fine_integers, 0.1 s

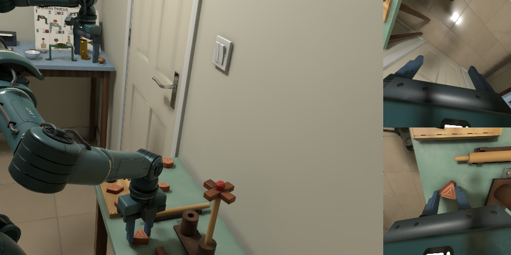R 250 -482 825, 0 0 -100, 97 -23 0, 38. L 512 165 1093, 0 0 -100, 0 100 0, 110. Base. Camera -249 -979 1465, 72 56 -42, 66 -74 15
25007,-48202,82507,24680,19430,-32,3818,51247,16503,109337,-8,31392,9,11000,0,0,0

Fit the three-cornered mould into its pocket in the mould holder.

25171,-47949,84038,24591,19534,-21,3344,51249,16498,109342,-8,31395,10,11000,-2,4,0
